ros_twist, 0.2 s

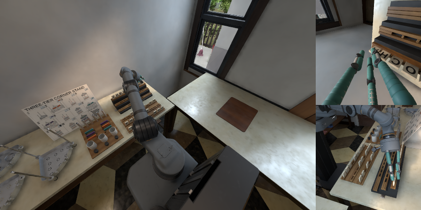R 799 -354 157, 30 -65 -70, -65 39 -65, 26. Base. Camera -1 118 825, 49 -42 -76, -65 -76 0

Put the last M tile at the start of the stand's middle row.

twist: {linear: {x: -0.077, y: 0.080, z: 0.053}, angular: {x: -0.03, y: 0.13, z: 0.01}}
gripper: {position: 0.026}
cmd_vel: {linear: {x: 0.000, y: 0.000}, angular: {z: 0.00}}
